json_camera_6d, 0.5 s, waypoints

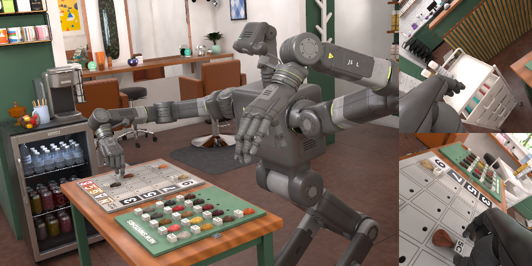R -303 149 1652, 10 97 23, 53 14 -84, 21, tips 15 22 125, 15 71 126, 7 45 64, -10 40 58, -22 40 53. L 133 34 930, 8 96 26, 84 -20 50, 96, tips 15 12 123, 21 -106 124, 4 -106 125, -13 -107 122, -28 -104 102. Base. Camera 1430, -8 -96 -26
{"right": {"position": [-0.303, 0.149, 1.652], "rotation": [0.845, -0.202, 0.495, 0.525, 0.142, -0.839], "gripper": 0.021, "thumb": [0.015, 0.022, 0.125], "index": [0.015, 0.071, 0.126], "middle": [0.007, 0.045, 0.064], "ring": [-0.010, 0.040, 0.058], "little": [-0.022, 0.040, 0.053]}, "left": {"position": [0.133, 0.034, 0.930], "rotation": [-0.532, -0.177, 0.828, 0.843, -0.204, 0.497], "gripper": 0.096, "thumb": [0.015, 0.012, 0.123], "index": [0.021, -0.106, 0.124], "middle": [0.004, -0.106, 0.125], "ring": [-0.013, -0.107, 0.122], "little": [-0.028, -0.104, 0.102]}, "base": [0.000, 0.000, 0.000]}

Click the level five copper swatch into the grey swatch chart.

{"right": {"position": [-0.294, 0.153, 1.631], "rotation": [0.845, -0.202, 0.495, 0.517, 0.075, -0.853], "gripper": 0.020, "thumb": [0.015, 0.022, 0.124], "index": [0.015, 0.072, 0.126], "middle": [0.006, 0.043, 0.074], "ring": [-0.010, 0.040, 0.064], "little": [-0.021, 0.040, 0.058]}, "left": {"position": [0.133, 0.034, 0.930], "rotation": [-0.532, -0.177, 0.828, 0.843, -0.204, 0.497], "gripper": 0.096, "thumb": [0.015, 0.012, 0.123], "index": [0.021, -0.106, 0.124], "middle": [0.004, -0.106, 0.125], "ring": [-0.013, -0.107, 0.122], "little": [-0.028, -0.104, 0.102]}, "base": [0.000, 0.000, 0.000]}
